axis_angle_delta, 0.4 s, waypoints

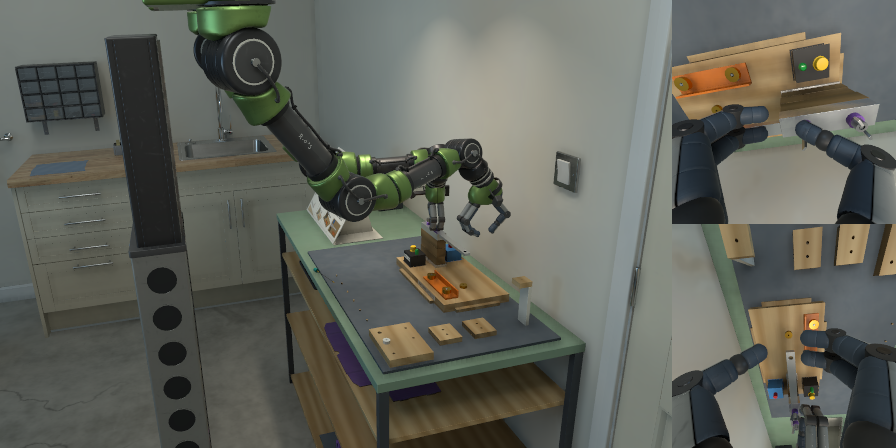R 699 -64 225, 0 0 -100, -100 0 0, 32, tips 0 -25 129, 12 24 130, -12 24 130. L 670 174 164, 0 0 -100, 26 97 0, 26, tips 0 20 128, 12 -23 130, -12 -23 130. Base. Camera -45 -1343 778, 24 91 -34, 96 -27 -3

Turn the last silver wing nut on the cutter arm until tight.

right position: 0.1 0.0 0.0; rotation: -1.00 0.01 0.00 0.1; gripper: 3.2; thumb: 0.0 0.0 0.0; index: 0.0 0.0 0.0; middle: 0.0 0.0 0.0
left position: 1.6 1.6 -0.2; rotation: -0.36 0.47 0.80 0.2; gripper: 3.2; thumb: 0.0 0.7 0.3; index: 0.0 0.0 0.0; middle: 0.0 -0.1 0.0
base: 0.0 0.0 0.0
